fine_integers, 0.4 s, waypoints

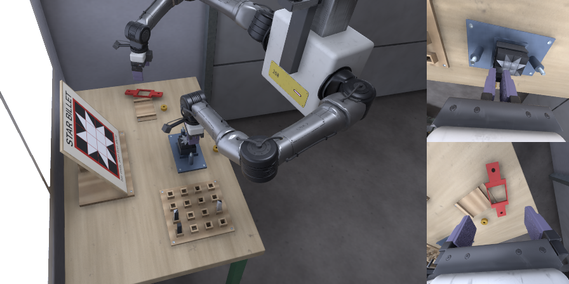R 465 -453 139, 0 0 -100, -60 -80 0, 94. L 437 -56 90, 0 2 -100, -25 -97 -2, 12. Camera 862 683 1034, -38 -55 -75, -86 51 7
46497,-45258,13927,29794,-9941,31,9394,43654,-5559,9000,-31003,3984,-27,1213

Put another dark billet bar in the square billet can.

46499,-45279,13904,29850,-9961,-5,9394,43750,-5396,8600,-31010,3992,-40,2313
